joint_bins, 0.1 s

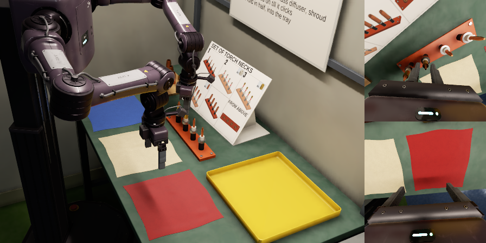R joints 78 60 -92 115 -81 -11 115, 400 -244 161, 0 0 -100, 49 -87 0, 110. L joints 86 29 -109 91 -69 -4 146, 478 123 114, 0 0 -100, -10 -99 0, 27. Torso joints 846. Base. Camera 550 -1287 970, -5 84 -54, 100 8 3

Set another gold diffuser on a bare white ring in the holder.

128 128 128 128 128 128 128 255 132 135 131 137 123 129 129 62 128 128 128 128
